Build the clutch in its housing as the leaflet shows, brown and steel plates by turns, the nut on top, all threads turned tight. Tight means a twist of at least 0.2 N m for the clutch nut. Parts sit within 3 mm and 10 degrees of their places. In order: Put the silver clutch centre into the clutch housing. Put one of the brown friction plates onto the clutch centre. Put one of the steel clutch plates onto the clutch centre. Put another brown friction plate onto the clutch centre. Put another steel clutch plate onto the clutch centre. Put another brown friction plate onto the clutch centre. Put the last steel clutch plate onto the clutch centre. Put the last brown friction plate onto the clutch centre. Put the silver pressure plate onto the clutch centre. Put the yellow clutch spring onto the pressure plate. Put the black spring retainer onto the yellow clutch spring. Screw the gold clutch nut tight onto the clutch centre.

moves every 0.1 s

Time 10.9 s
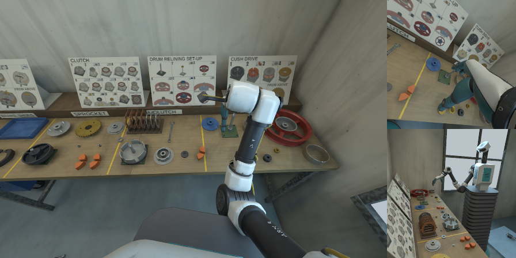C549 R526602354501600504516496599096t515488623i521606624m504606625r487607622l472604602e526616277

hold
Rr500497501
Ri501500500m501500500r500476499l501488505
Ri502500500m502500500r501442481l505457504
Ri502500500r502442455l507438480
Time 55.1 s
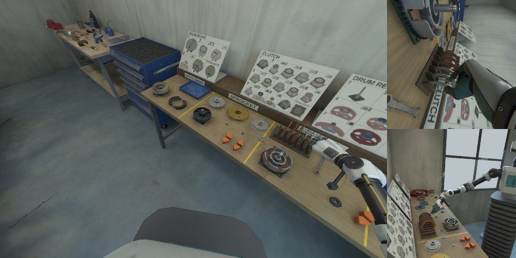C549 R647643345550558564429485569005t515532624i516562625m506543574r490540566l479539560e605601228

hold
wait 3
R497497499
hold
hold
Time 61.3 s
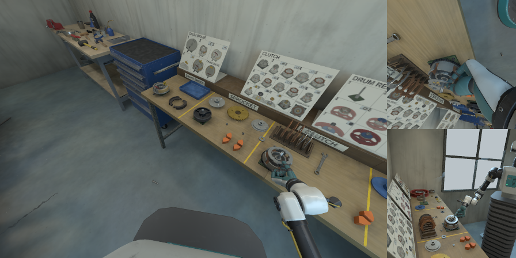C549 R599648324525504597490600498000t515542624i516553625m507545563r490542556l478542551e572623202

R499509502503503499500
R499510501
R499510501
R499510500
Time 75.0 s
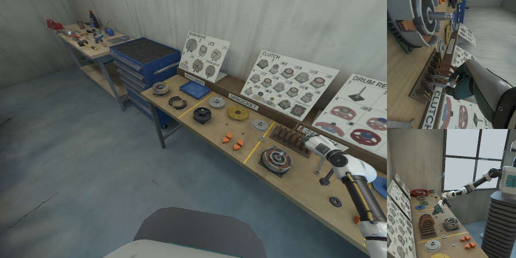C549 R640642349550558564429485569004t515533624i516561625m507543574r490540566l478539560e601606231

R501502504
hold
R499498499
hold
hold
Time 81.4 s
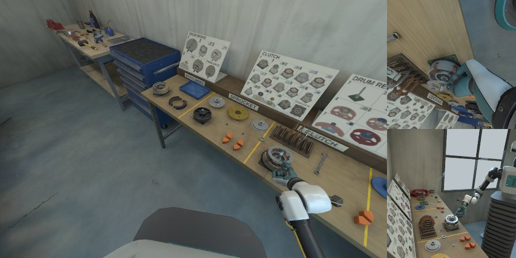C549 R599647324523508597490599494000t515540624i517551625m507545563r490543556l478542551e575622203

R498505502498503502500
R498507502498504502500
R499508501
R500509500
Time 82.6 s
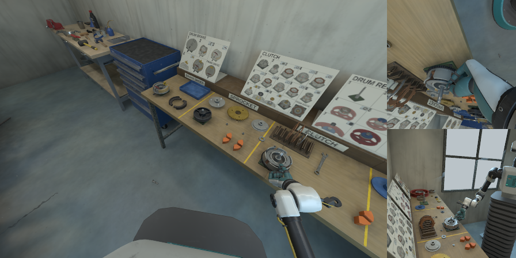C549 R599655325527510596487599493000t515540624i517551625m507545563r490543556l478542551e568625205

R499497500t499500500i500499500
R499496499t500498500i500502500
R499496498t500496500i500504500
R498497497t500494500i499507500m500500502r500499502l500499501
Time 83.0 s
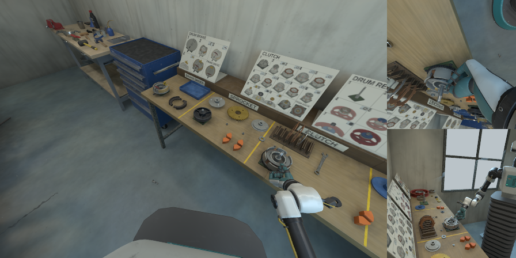C549 R599654324527510596487599493000t515537624i517555625m507545563r490543556l478542551e569625204

R497498494i499508499m500498506r500498506l501498505
R497499490i499507499m500499504r500499504l501499503
R496498487i499506500m500498505l501499505
R496495486499501501500m500498504r501498503l501499504
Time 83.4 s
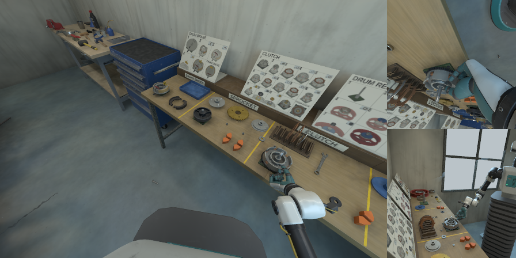C549 R597654319527511596487599493006t515533624i515564625m507543569r490541561l478540556e570623200

R496491488499504503500i499499501m499499504r501498504
R497481495500509509500i500497500l500500502
R499471503500515514500i500497500m500501502
R504466516499518519500r499501501l500500501
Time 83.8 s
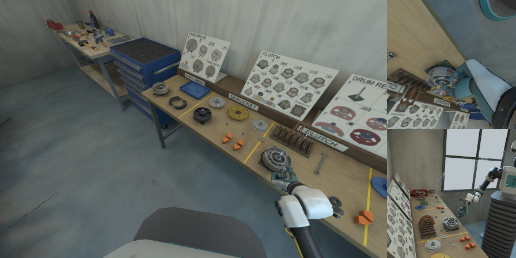C549 R598645318539516591472596495005t515532624i515562625m506543573r491539564l478539559e573621199

R509469526499519523500m500501502
R514471534500519525500r500501501
R516474537500519525500r500501501
R517474538500519526500
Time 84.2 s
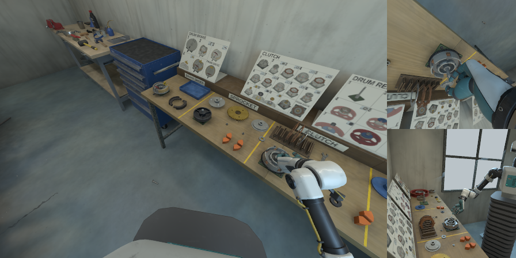C549 R604635330554532578441580507005t515532624i515561625m506543574r490540566l479539560e584620216

R517474538501519526500r500500501
R517477535501518526500
R516480534501518526500
R517484532500518525500
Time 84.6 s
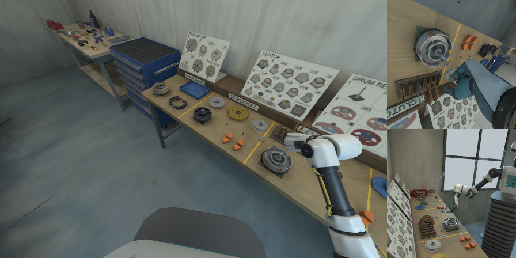C549 R612627344557553564420554527005t515532624i515561625m506543574r490540566l479539560e591615235

R517489531500518526500
R517493529500517526500
R517494528501518526500
R517495527501518525500
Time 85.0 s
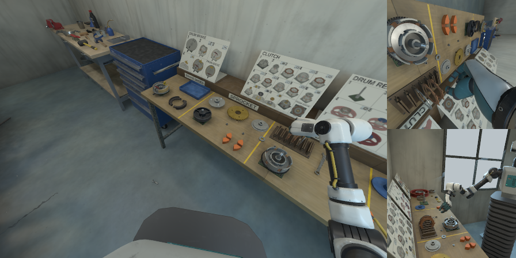C549 R619626356548572550415523548005t515532624i515561625m506543574r490540566l479539560e592610250

R518497527501518525500
R518501526501518525500
R517507525502518523500
R514513521502515518500
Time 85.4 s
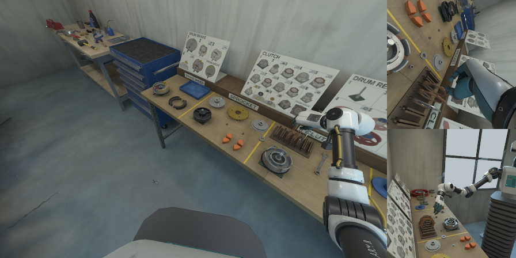C549 R626629366532586541427494568005t515532624i515561625m506543574r490540566l479539560e592604263

R511515516502511512500
R507512509501506507500
R503508504
hold
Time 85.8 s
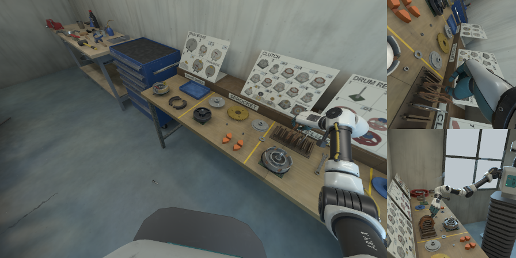C549 R629634370527588539433487573005t515532624i515561625m506543574r490540566l479539560e591601268

R499500499
hold
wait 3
R498498498
R498497497
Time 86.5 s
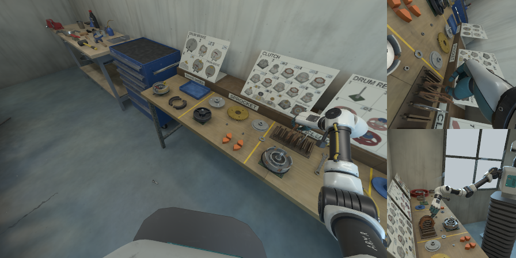C549 R629634370527588540433488573005t515532624i515561625m506543574r490540566l479539560e591601268

hold
hold
hold
R502506501501501500500t500504500i500496500
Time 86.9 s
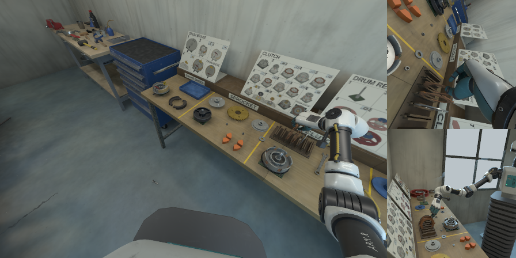C549 R629634369527588540433487573005t515532624i515561625m506543574r490540566l479539560e591601268

R505512503502501501500
R506514504t500504500i500495500
R504510503501500501500t500504500i500495500
R501505501t500504500i501495500
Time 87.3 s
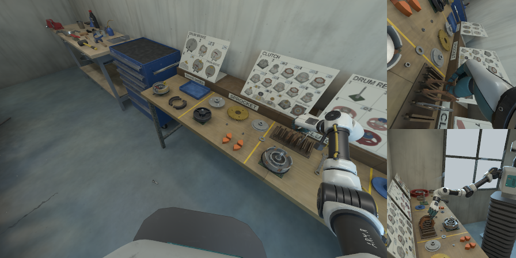C549 R631640371526588541434485574000t515538624i516555626m506543574r490540566l479539560e590600270

Rt500504500i501495500
Rt500501500i500497500
Rt501504498i501494497m500500499r500500499
Rt501509496i501490495m500500497r500500497l500500497
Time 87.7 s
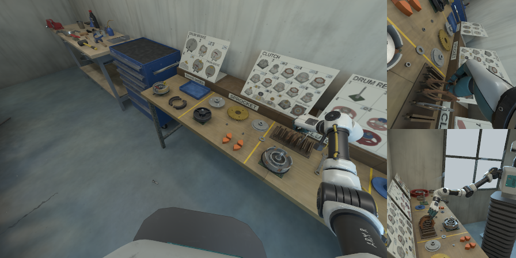C549 R631640371526587541434485574000t515538624i516552625m506544574r490540566l479539559e590600271

Rt501514495i502488495l501500497
Rt501513496i502489496m500500497r500500497
Rm500500497r500500497l501501498
Rt502511496i502488495m500500497r500500497l501500498
Rm500500497r500500497l500500498
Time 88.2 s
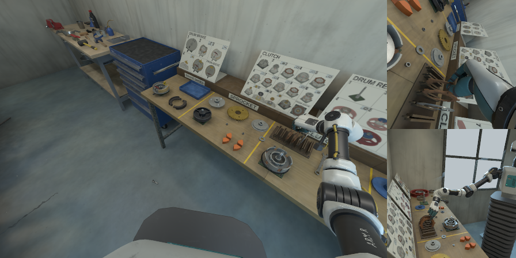C549 R631640371526587541434485574000t515540624i516553625m506544569r490540561l479540555e590600271

R497495497m500500497r500500497l500500498
R495490495
R491483491500499499500m500500497r500501498l500501498
R485476486501498497500
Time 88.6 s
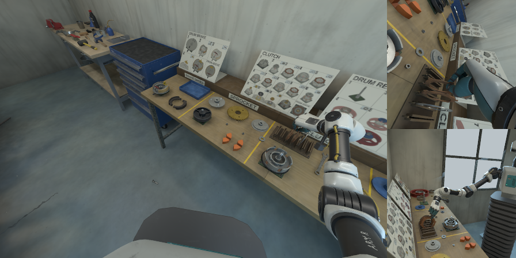C549 R630637370526587541434485573000t515540624i517552625m506544566r490540558l479540553e591601268

R478469481501494493500
R471466478501489488500i502489496m500501498r499501499l500501499
R469468477501486483500
R468473477501483480500
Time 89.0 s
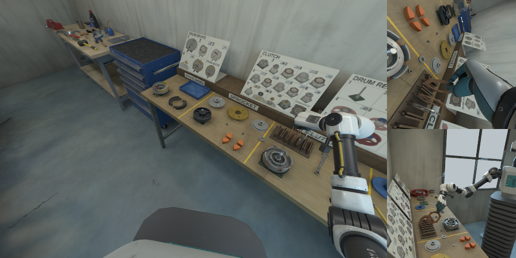C549 R620625362534582546423496564000t515540624i517553625m506545563r490541557l478542552e593606256

R472482479501483477500r500501499
R476490480501483475500
R479495480501483474500
R481497480500483473500
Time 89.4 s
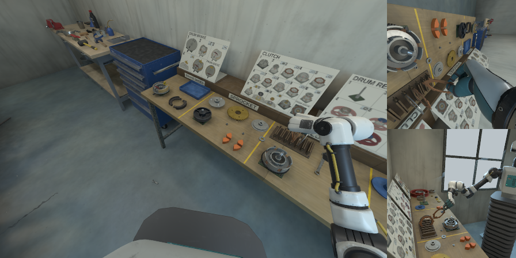C549 R611619354547567557413523544000t515540624i517553625m506545563r490542556l478542551e593611248

R482498480500484473500
R483500479500484473500
R484504477501484474500
R485510475501483474500
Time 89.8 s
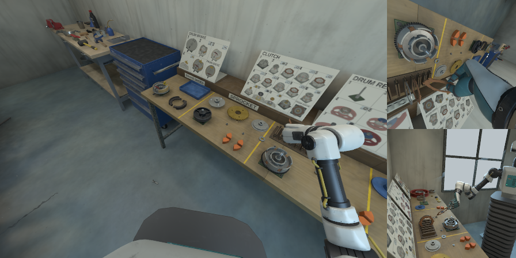C549 R605619346554547570420555525000t515540624i517553625m506545563r490542556l478542551e589617239

R487517473500483474500
R489522471500484474500
R489524470500484474500
R490525470500483474500
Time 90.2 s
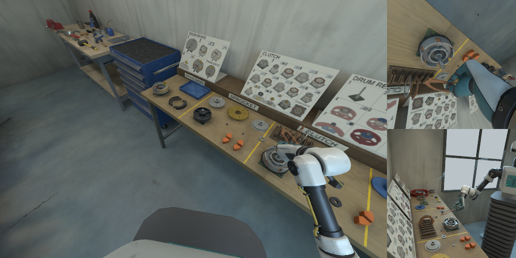C549 R600627335550527582442581509000t515540624i517553625m506545563r490542556l478542551e583621223

R492526473500482474500
R496529477500482475500
R499531483500482476500
R502532488500483479500
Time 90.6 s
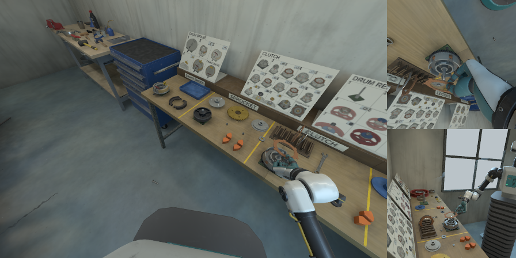C549 R598639326534512593473596497000t515540624i517553625m506545563r490542556l478542551e577622207

R503525493500487484500
R502516497500492490500
R500507499500496495500
R499502500
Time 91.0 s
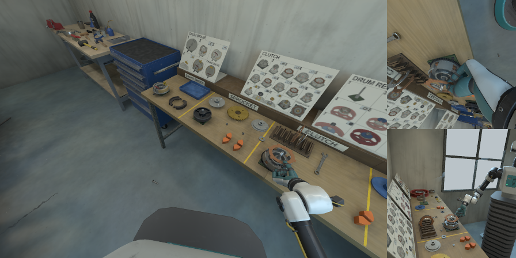C549 R598646324522507597490599495000t515540624i517553625m506545563r490542556l478542551e575621202

hold
hold
hold
hold
R499499503
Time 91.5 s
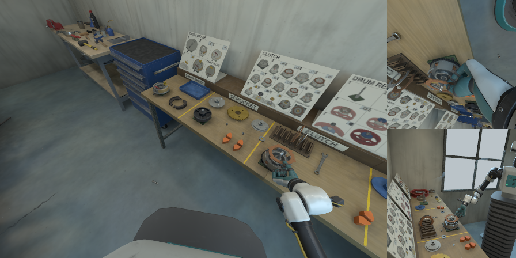C549 R598647324522507597490599495000t515540624i517553625m506545563r490542556l478542551e575621202

hold
R499499503
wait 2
R499499500
hold
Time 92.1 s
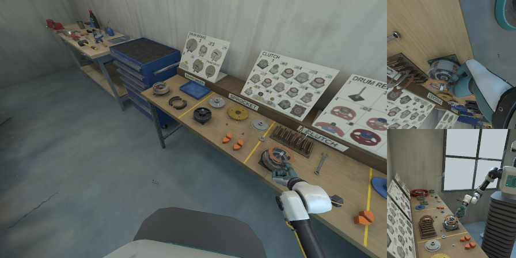C549 R598647324522507597490599495000t515540624i517553625m506545563r490542556l478542551e575622203

R499500500498500500500
R499502500496500500500
R499505501495500501500
R499507501495500501500
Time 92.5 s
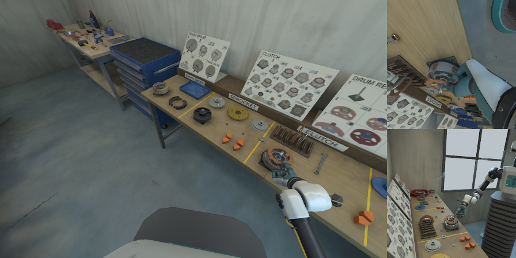C549 R598649324522512597489599490000t515540624i517553625m506545563r490542556l478542551e575622204

R500509501
R500510500
R499510500
R499508500
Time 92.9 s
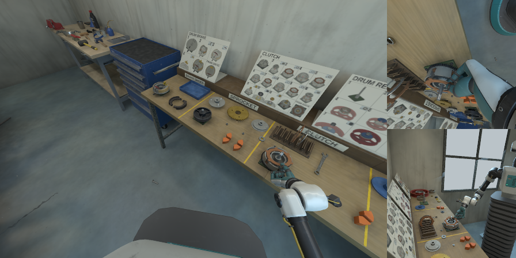C549 R599653324522514596489599488000t515540624i517553625m506545563r490542556l478542551e573623205

R499506501
R499504501t503511496r500501499
hold
hold
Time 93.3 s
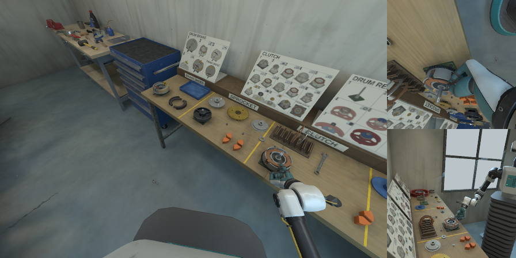C549 R599655324522514596489599488000t516540624i517553625m506545563r490543556l478542551e572624205

hold
Rt501507498i501493498
R499497500t500501500i500499500
R499496499t500498500i500502500
R499496498t500497500i500503500
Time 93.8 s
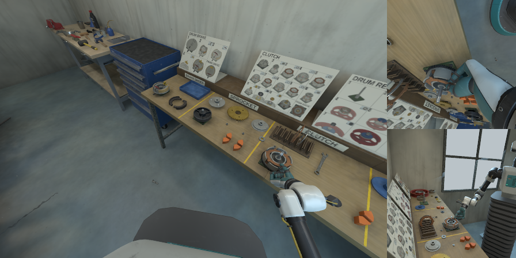C549 R599654324522514596489599488000t515538624i516554626m506545563r490543556l478542551e572624205

R498497497t500494499i499507499m500500502r500499501l500499501
R498498494t500494500i499508499r500499502l500498504
R497499490t500497500i499505500m500499507r500498506l500499503
R496498486500501500500m500499504r500499504l501498503
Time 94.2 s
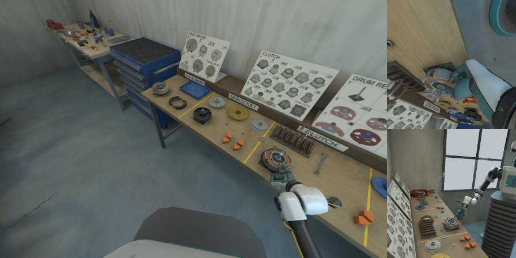C549 R598654321522514596489599488006t515532624i516562625m506544566r490541559l478540554e573622202

R495495486500502501500m500498505l501499504
R496490489500505504500i500499500m500499504r500500502
R500481498501511509500l500501503
R505473508502516514500m500500502r500500502l500500502
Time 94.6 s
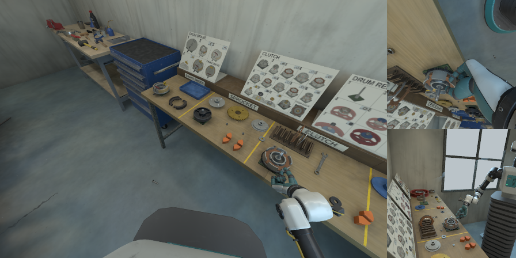C549 R597650317529515595482598490004t515533624i516562626m507543572r490541562l479539558e575619198

R512469521504519519500m500501502r500500502
R518471531505519523500r500500502
R522472537505519525500r500500502
R523474539506518526500
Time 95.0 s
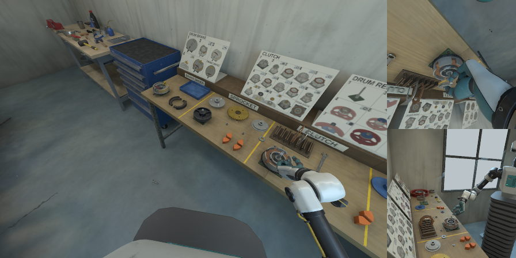C549 R605639327547521585453588504005t515533624i516562626m507543574r490541565l478539559e587617210

R522474539506518526500
R522476537506518526500
R521481533507517526500
R521490528507516527500
